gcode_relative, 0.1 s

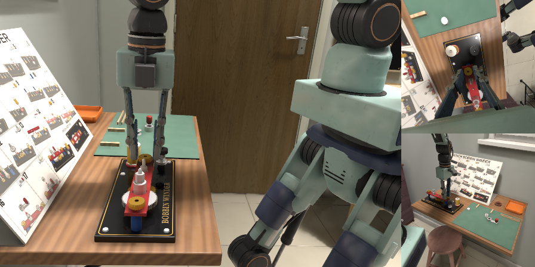R 491 -64 881, 0 0 -100, -92 39 0, 29. Base. Camera 689 492 1137, -46 -81 -35, -88 47 7

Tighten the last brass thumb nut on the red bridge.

G91 G1 X-0.3 Y0.2 Z-0.1 A0.0 B0.0 C12.2 S28.5
